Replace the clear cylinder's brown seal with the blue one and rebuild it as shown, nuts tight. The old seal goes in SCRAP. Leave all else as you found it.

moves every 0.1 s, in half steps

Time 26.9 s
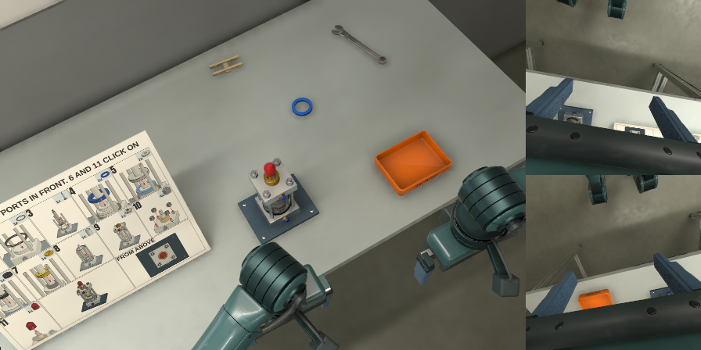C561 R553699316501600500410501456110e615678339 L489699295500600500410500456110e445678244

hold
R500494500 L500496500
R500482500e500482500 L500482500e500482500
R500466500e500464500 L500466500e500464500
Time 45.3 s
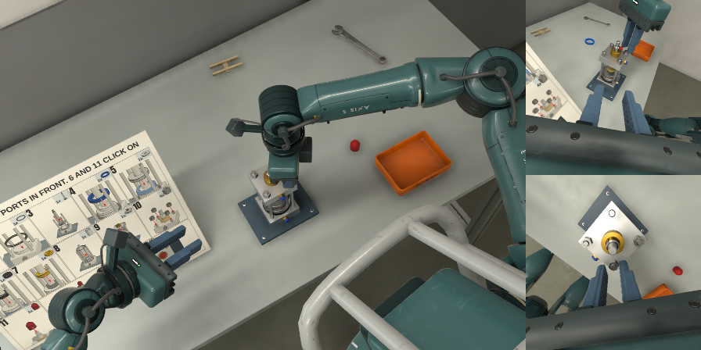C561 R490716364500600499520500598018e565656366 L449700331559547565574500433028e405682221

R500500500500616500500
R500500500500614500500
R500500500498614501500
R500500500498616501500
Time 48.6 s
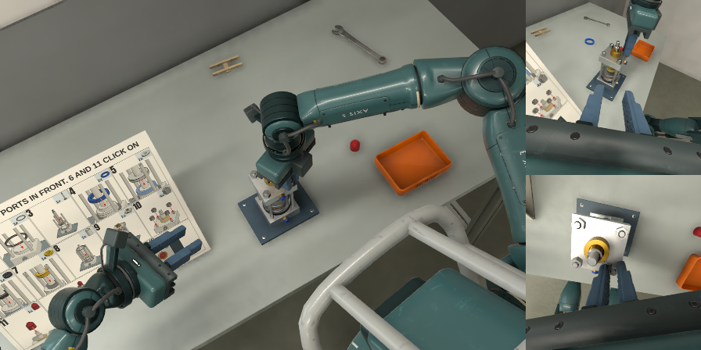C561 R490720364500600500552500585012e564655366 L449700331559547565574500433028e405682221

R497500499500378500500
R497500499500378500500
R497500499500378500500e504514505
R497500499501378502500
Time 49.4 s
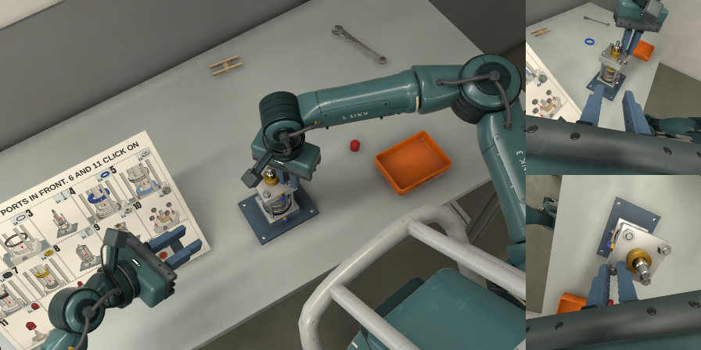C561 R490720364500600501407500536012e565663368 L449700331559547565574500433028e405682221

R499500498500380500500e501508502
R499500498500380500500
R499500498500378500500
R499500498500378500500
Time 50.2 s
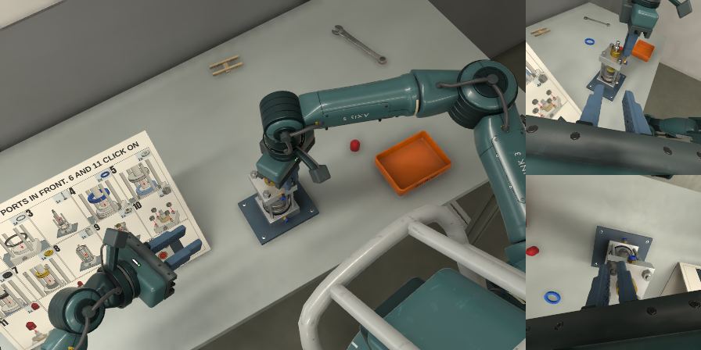C561 R490720364500600500441500419012e565667370 L449700331559547565574500433028e405682221

hold
R499500498500502500514
R499500498500500500506
hold
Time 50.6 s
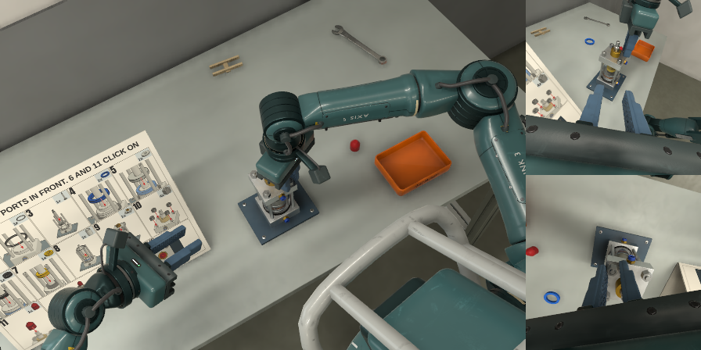C561 R490720364500600500441500419018e565667369 L449700331559547565574500433028e405682221

hold
R500498500500506500500
R500486500500526500500
R500476500500550500500e501478496
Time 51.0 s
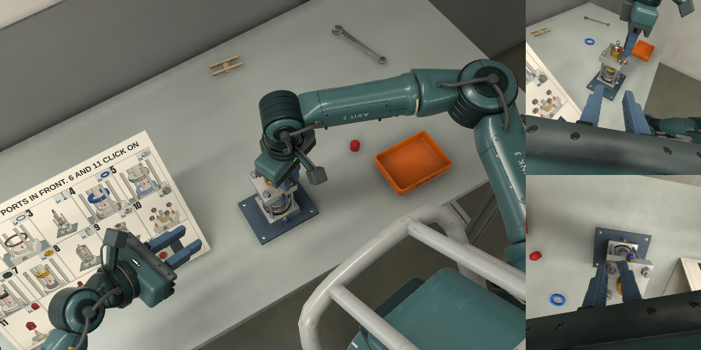C561 R490718364500600500432500427018e565667369 L449700331559547565574500433028e405682221

R501480502500580500500e501478496
R501492502500602500500e501482496
R500500500498612501500e501484496
R500500500498616501500
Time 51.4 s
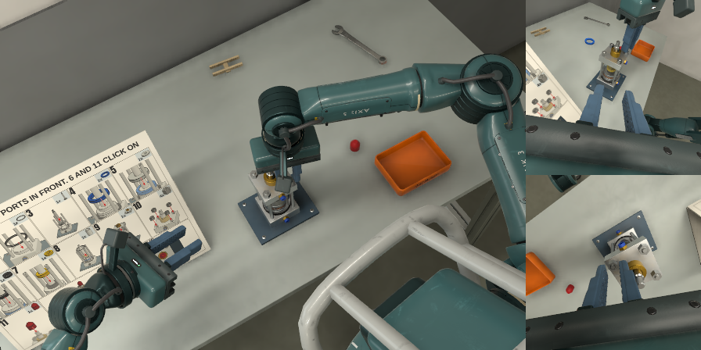C561 R490716364500600500402500480018e565662368 L449700331559547565574500433028e405682221

R500500500498616501500
R500500500500614500500
R500500500500616500500
R502500499498616501500
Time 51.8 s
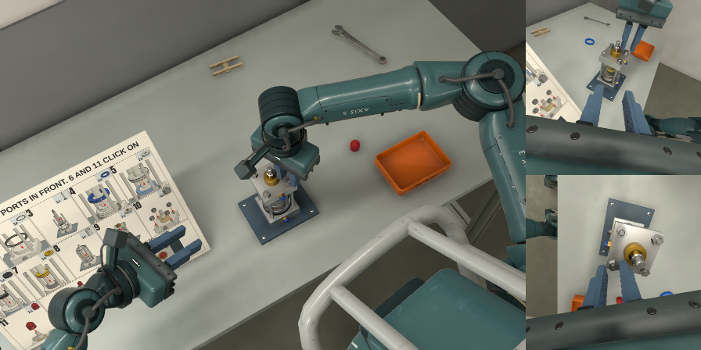C561 R490716364500600500419500559018e565660368 L449700331559547565574500433028e405682221

R500500500498616501500e500480494
R500500500498614501500
R500500500500616500500
R500500500500616500500
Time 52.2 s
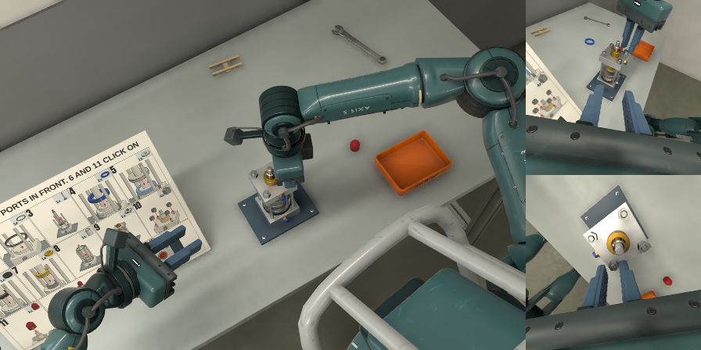C561 R490716364500600500499500600018e565656366 L449700331559547565574500433028e405682221

R500500500498614501500
R500500500498616501500e499474490
R500500500498616501500
R500498500500614500500
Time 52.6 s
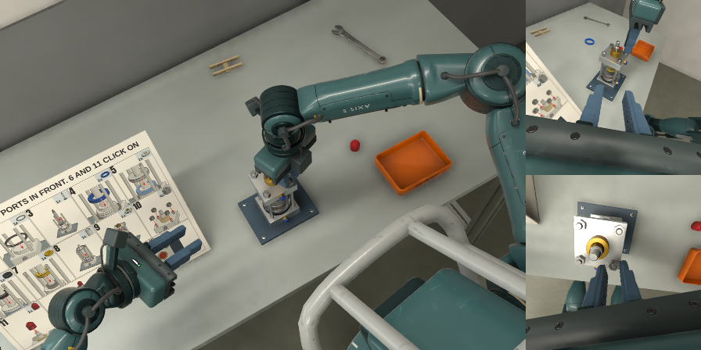C561 R490716364500600500573501568018e565651365 L449700331559547565574500433028e405682221

R500500500500616500500
R500500500500616500500
R500500500498614501500
R500500500498616501500
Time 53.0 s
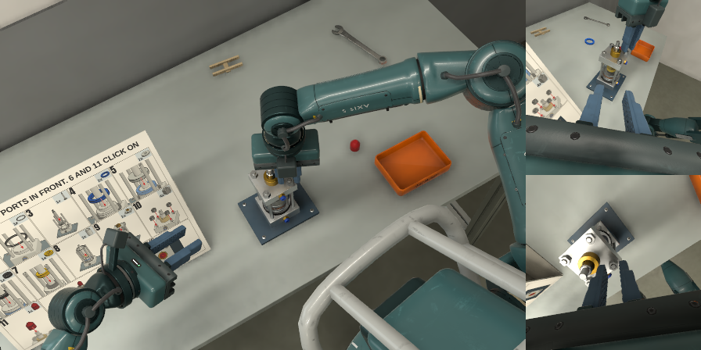C561 R490716364500600500600500503018e564647363 L449700331559547565574500433028e405682221

R500500500498616501500e492470482
R500500500500616500500
R500498500500616500500
R500502500498608501500
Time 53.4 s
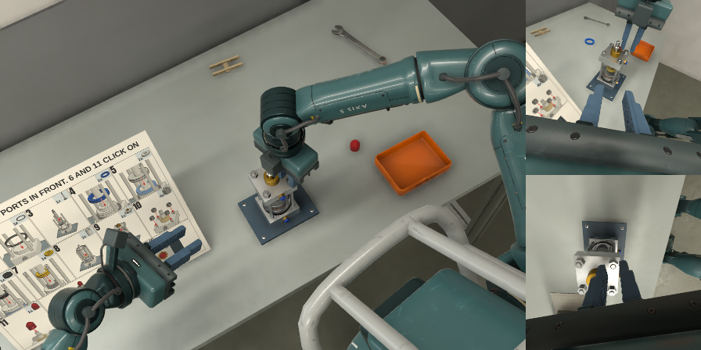C561 R490716364500600500562500421018e563641359 L449700331559547565574500433028e405682221

R500512500498574501500
R500524500500536500500
R500518500
R500508500
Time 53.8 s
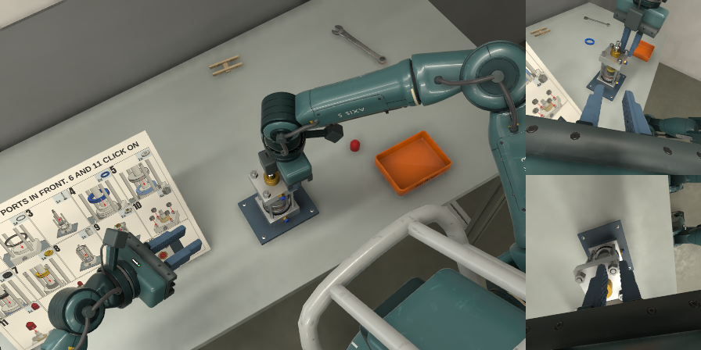C561 R490720364500600500540501408018e561640358 L449700331559547565574500433028e405682221

hold
R500500500
R500500500500500500482
hold
R500500500
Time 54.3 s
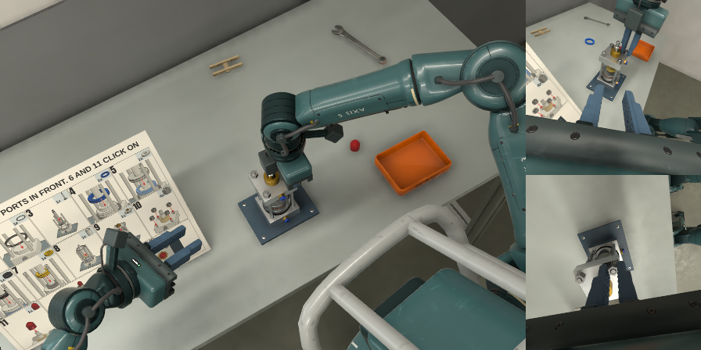C561 R490720364500600501540501408012e561640358 L449700331559547565574500433028e405682221

hold
R500500500500492500500
R500500500500452500500
R500500500500408500500
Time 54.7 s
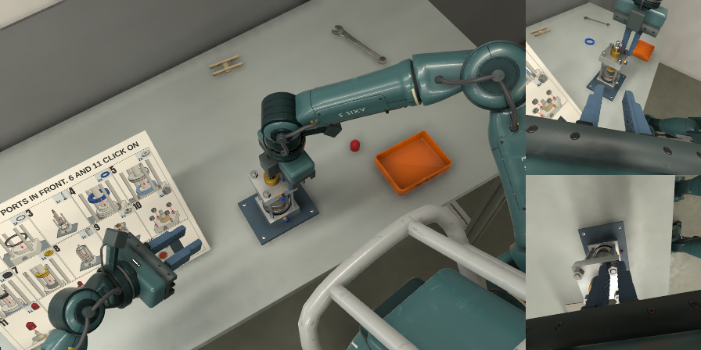C561 R490720364500600500560500420012e562641358 L449700331559547565574500433028e405682221

R500500500500382500500
R500500500500378500500
R500500500502380499500
R498500501502380499500
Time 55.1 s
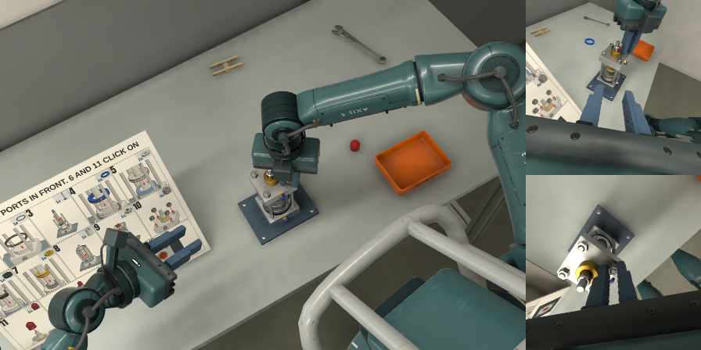C561 R490720364500600500600500494012e564648362 L449700331559547565574500433028e405682221

R498500501502378499500e501520510
R498500501500378500500
R498500501500378500500
R498500501502380499500
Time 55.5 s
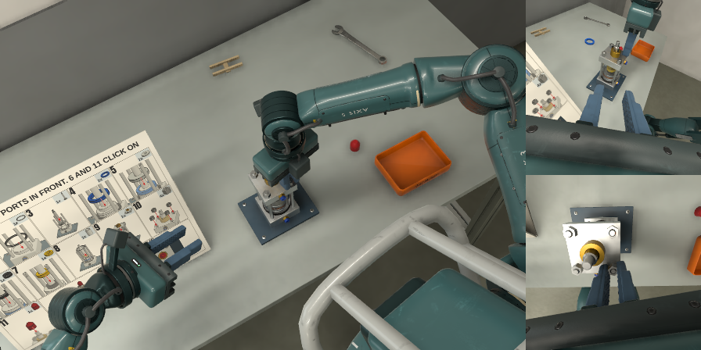C561 R490720364500600500569500572012e564653365 L449700331559547565574500433028e405682221

R498500501503378501500
R497500499501378502500
R497500499500380500500e502514506
R497500499500378500500
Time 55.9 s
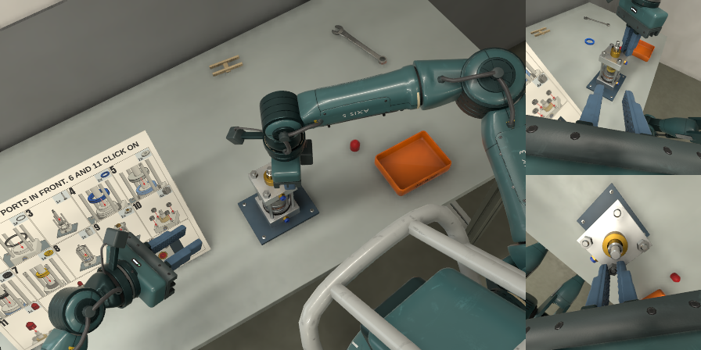C561 R490720364500600500500500600012e565657367 L449700331559547565574500433028e405682221

R497500499500378500500
R497500499500378500500
R497500499501378502500
R497500499501378502500e501512504
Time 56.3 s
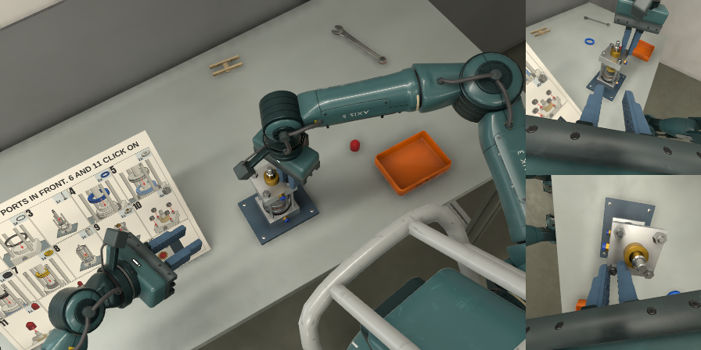C561 R490720364500600500417500555012e565661368 L449700331559547565574500433028e405682221

R499500498500378500500
R499500496502378499500
R499500498500378500500
R499500498500378500500
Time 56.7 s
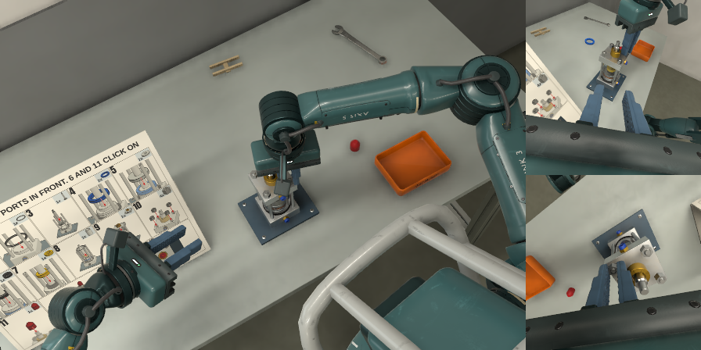C561 R490719364500600500404500472012e565664369 L449700331559547565574500433028e405682221

R499500498500378500500
R499500498500386500500e503506501
R499500498500426500500
R499500498500470500500
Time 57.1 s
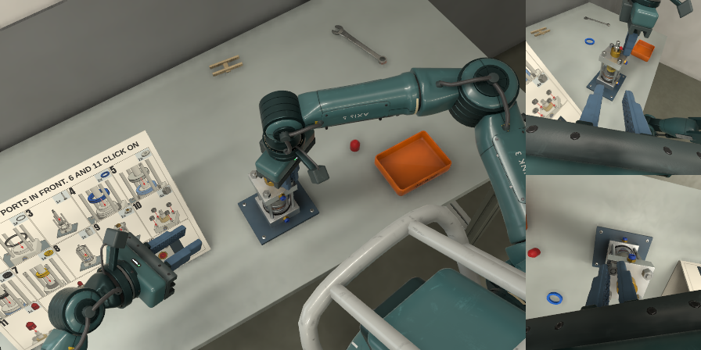C561 R490719364500600500440500420012e565665369 L449700331559547565574500433028e405682221

hold
hold
R501500497500500500514
R501500497500500500506
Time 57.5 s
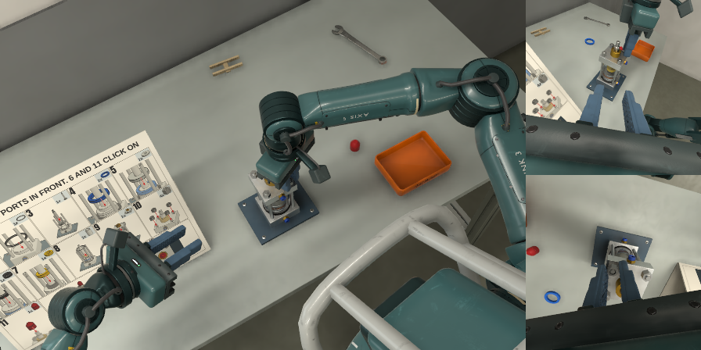C561 R490719364500600500441500419017e565666369 L449700331559547565574500433028e405682221

R500500500
hold
R500498500500504500500
R500488500500524500500
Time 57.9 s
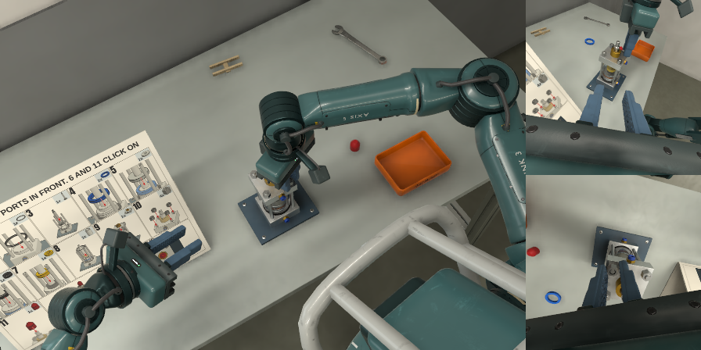C561 R490719364500600500439500421018e565666369 L449700331559547565574500433028e405682221

R500478500500550500500
R500482500500580500500
R500492500498602501500
R501500502498614501500
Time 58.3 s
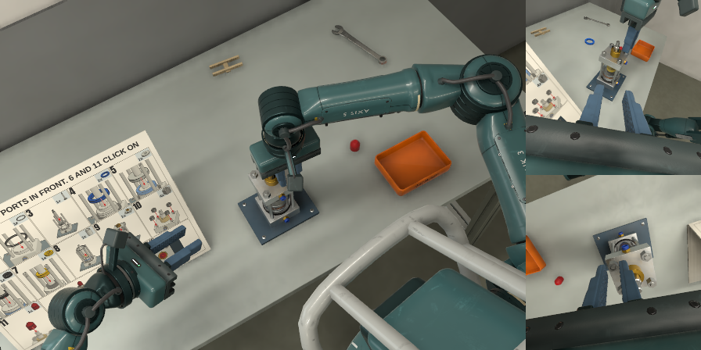C561 R490716364500600500405500470018e565663369 L449700331559547565574500433028e405682221

R501500502500616500500e501482496
R500500500500616500500
R499500498500616500500
R500502500498616501500
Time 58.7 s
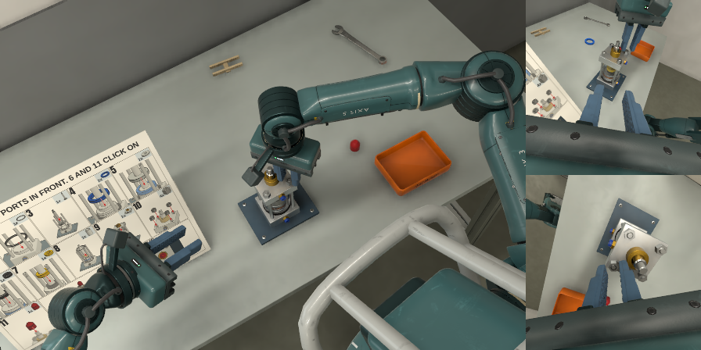C561 R490716364501600500413500550018e565660368 L449700331559547565574500433028e405682221

R500500500498616501500e500480494
R500498500498614501500
R500498500500616500500
R500500500500616500500
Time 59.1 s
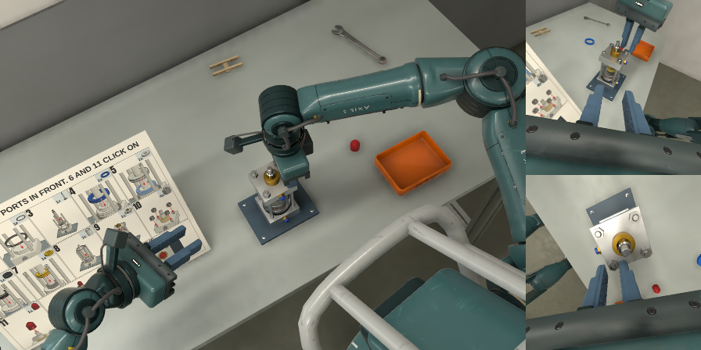C561 R490716364500600500478500598018e565656367 L449700331559547565574500433028e405682221

R499500498500614500500
R500500500500614500500e499478490
R500500500500616500500
R500500500498616501500
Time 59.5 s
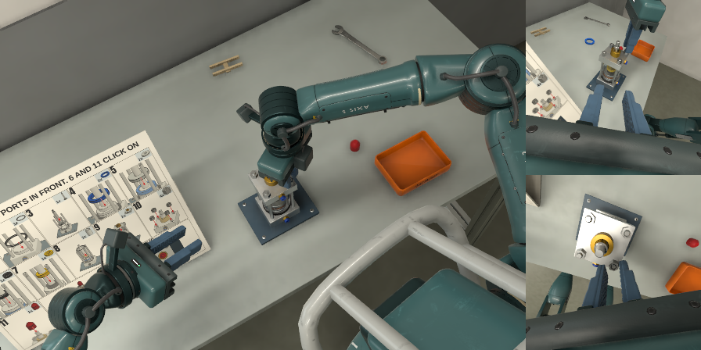C561 R490716364501600500548500588018e564652365 L449700331559547565574500433028e405682221

R500500500499616503500
R501500502500616500500e498474488
R500500500500614500500
R498500501500616500500
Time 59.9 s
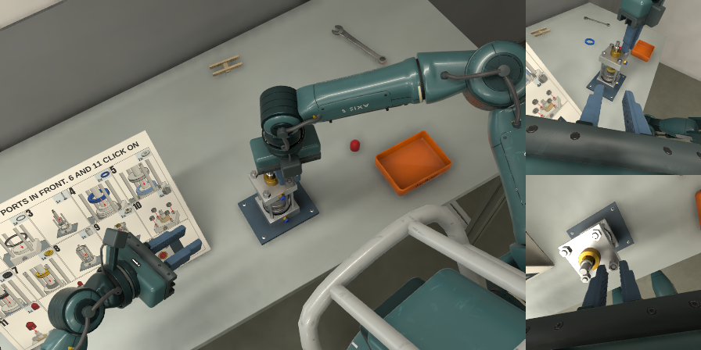C561 R490716364500600500597500523018e564647362 L449700331559547565574500433028e405682221

R500500500498614501500
R500500500498616501500
R500498500498616501500e491468480
R500500500500616500500
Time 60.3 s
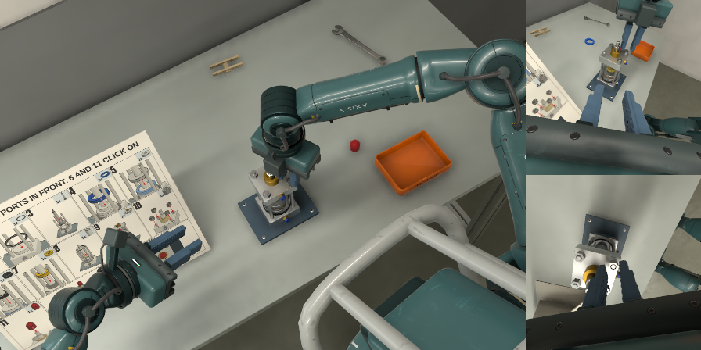C561 R490716364500600500577500436018e563642359 L449700331559547565574500433028e405682221

R500502500500610500500
R500512500500574500500
R500520500500536500500
R500518500
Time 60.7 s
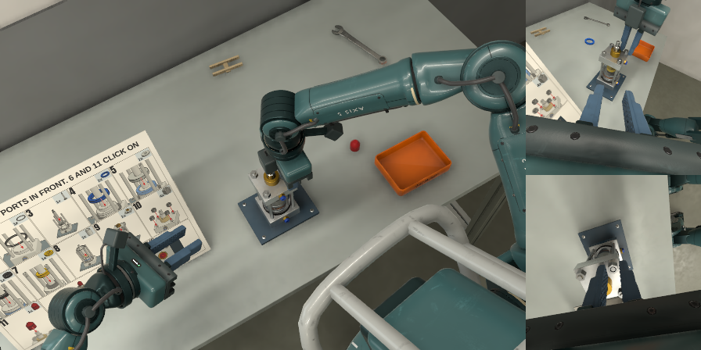C561 R490719364500600500540500409018e561639357 L449700331559547565574500433028e405682221

hold
hold
hold
R500500500500500500482
hold
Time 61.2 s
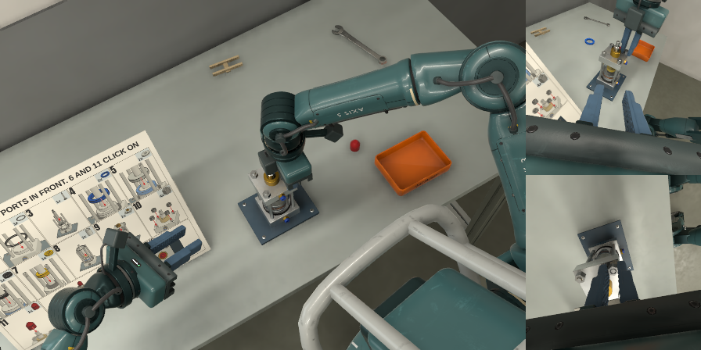C561 R490720364500600500540500409013e561639357 L449700331559547565574500433028e405682221

hold
hold
R500500500500474500500
R500500500500428500500
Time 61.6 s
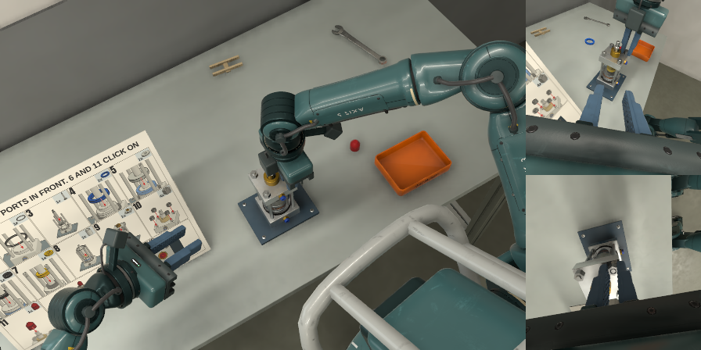C561 R490720364500600500552500415012e561640357 L449700331559547565574500433028e405682221

R500500500500392500500
R500500500500382500500
R500500500500380500500
R498500501502378499500
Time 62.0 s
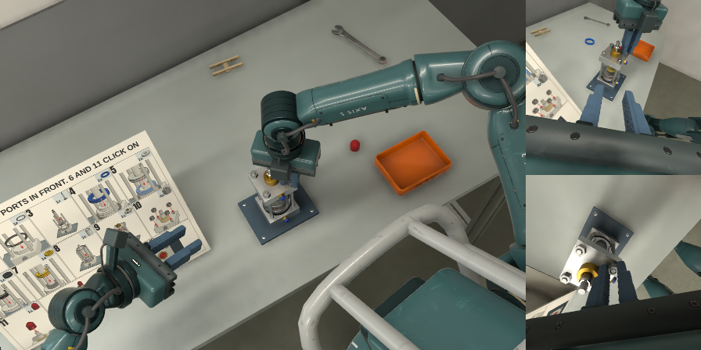C561 R490719364500600500598500483012e563646361 L449700331559547565574500433028e405682221

R498500501502378499500
R498500501500380500500e506520511
R498500501500378500500
R498500501501378502500
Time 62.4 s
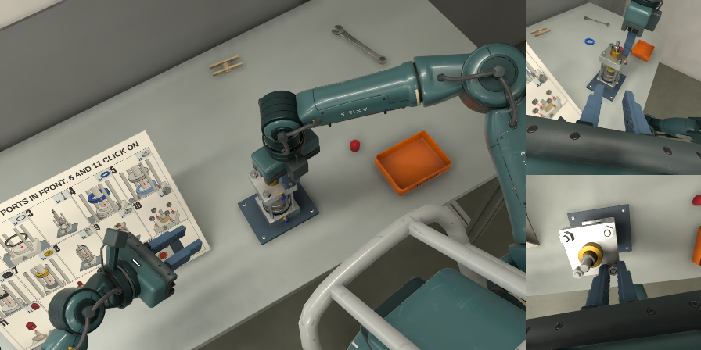C561 R490719364501600500583500555012e564651364 L449700331559547565574500433028e405682221

R498500501501378502500
R497500499501378502500
R497500499500380500500
R497500499502378499500e499514504
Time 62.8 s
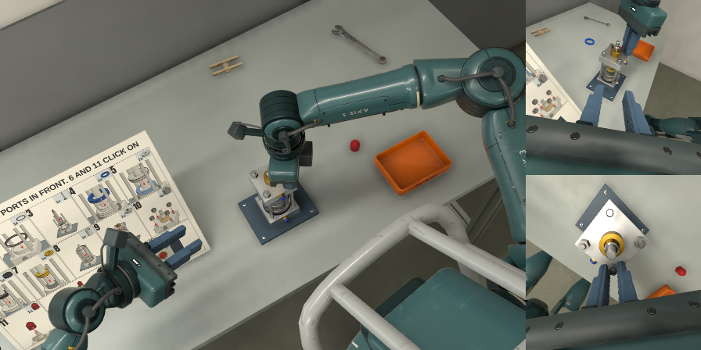C561 R491719364501600500511500599012e565656366 L449700331559547565574500433028e405682221

R497500499501378502500
R497500499501378502500
R497500499500380500500
R497500499500380500500
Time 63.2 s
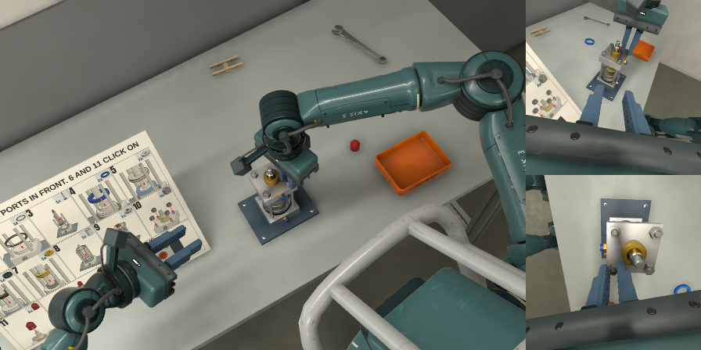C561 R490719364501600500424501565012e565660368 L449700331559547565574500433028e405682221

R497500497500378500500e501512504
R499500496501378502500
R499500496501378502500
R499500496500376500500
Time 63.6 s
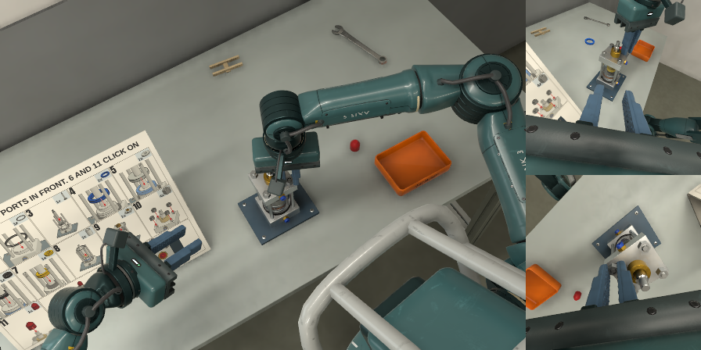C561 R490719364500600500401500484012e565663369 L449700331559547565574500433028e405682221

R499500498500378500500
R499500498502378499500e501508502
R499500498502404499500
R499500498500450500500
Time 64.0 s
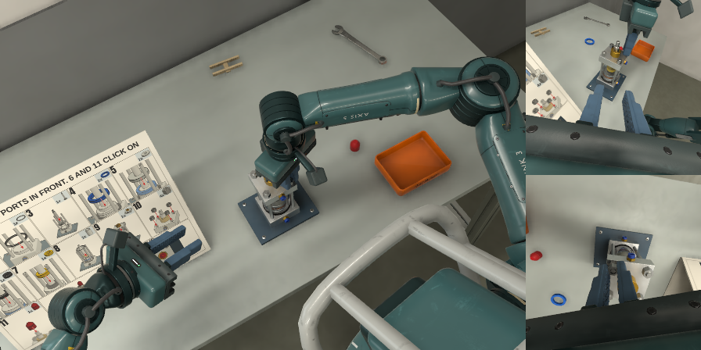C561 R490719364500600501435500424012e565665369 L449700331559547565574500433028e405682221

hold
hold
hold
R501486497
R504474501500506500500
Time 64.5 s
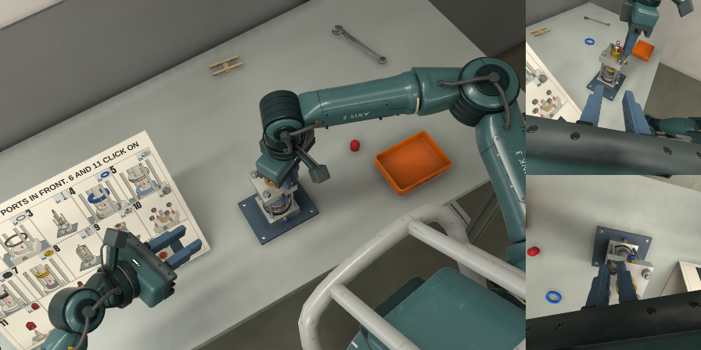C561 R490719364500600500440500420012e565665369 L449700331559547565574500433028e405682221

R522484510500538500500
R540506521500572500500
R553528527500592500500
R553542527498600501500e552504506
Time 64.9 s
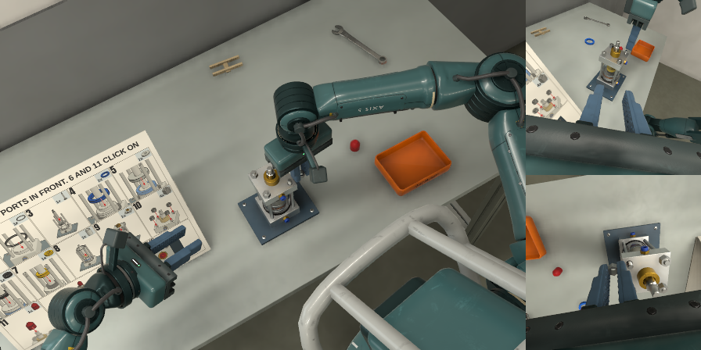C561 R496718367500600500417500444012e572664370 L449700331559547565574500433028e405682221

R552550525498602501500e550508505
R552550525498602501500
R550552526499602498500
R548554527500604500500
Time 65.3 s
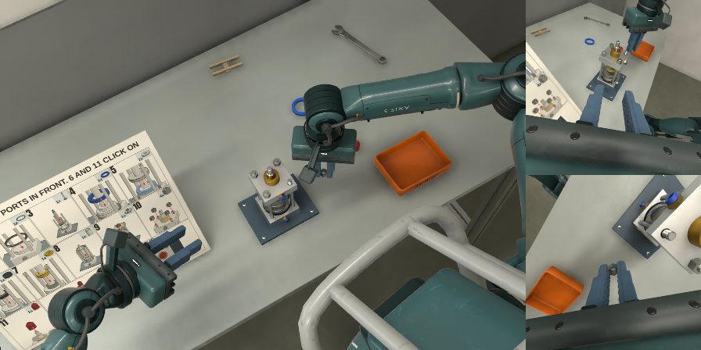C561 R508729373500600500403500523012e582667371 L449700331559547565574500433028e405682221

R545556523500602500500
R545558521500602500500
R542560520500602500500e534522500
R538564519498602501500e529520499
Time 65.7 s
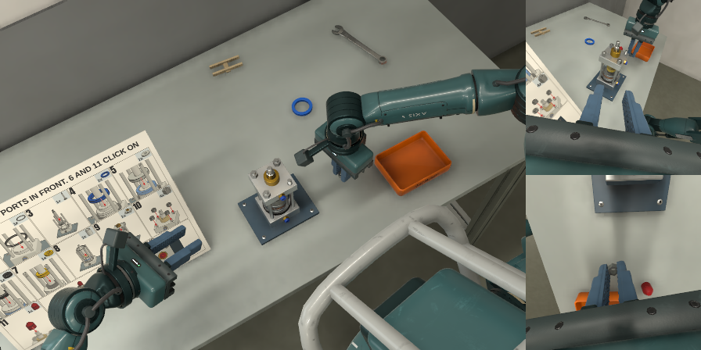C561 R516740377500600500436500577012e590672371 L449700331559547565574500433028e405682221

R528558514500590500500
R518552511500574500500
R509544503500544500500
R503534501
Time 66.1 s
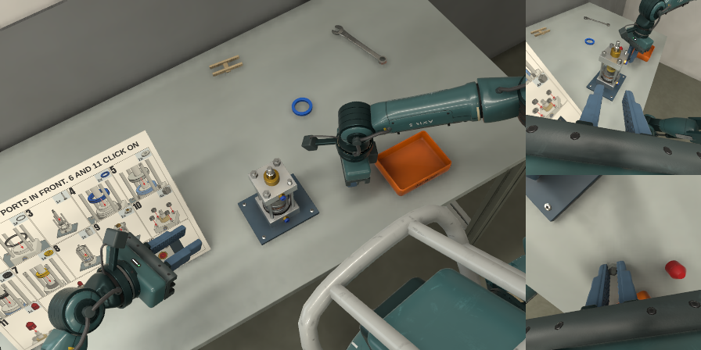C561 R521751380500600500491500600012e593676372 L449700331559547565574500433028e405682221

R500520500
hold
hold
R500500500
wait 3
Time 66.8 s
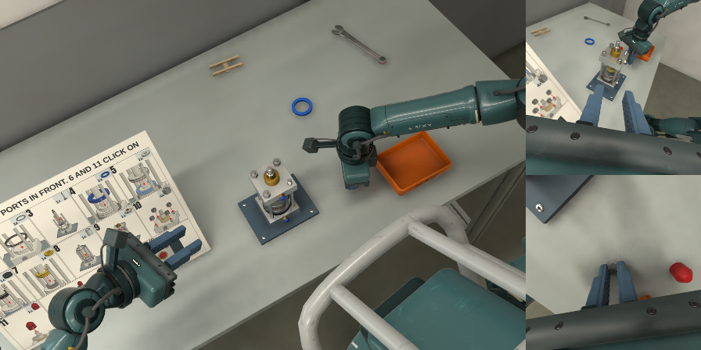C561 R522755379500600500493500600012e593677372 L449700331559547565574500433028e405682221

R500500500500500500514
R500500500500500500506
hold
hold
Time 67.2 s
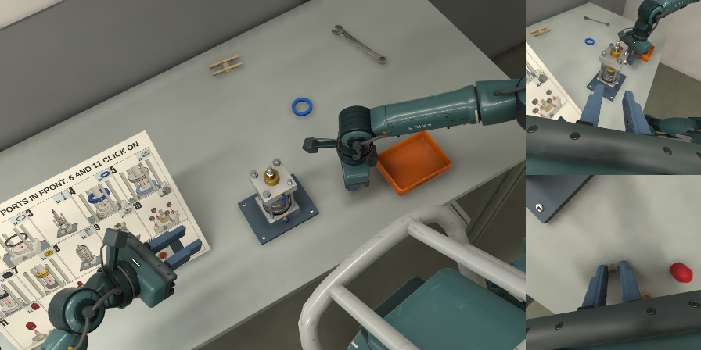C561 R522755379500600500493500600018e593677372 L449700331559547565574500433028e405682221

hold
hold
R500478500
R497454499500504500500
R484424497500522500500
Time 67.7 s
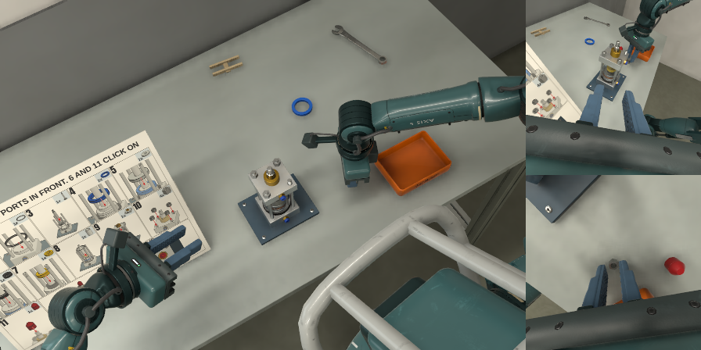C561 R521749379500600500496500600018e593675371 L449700331559547565574500433028e405682221

R467404494500540500500
R446394488500552500500
R429398483500556500500
R419404482500556500500e426448492
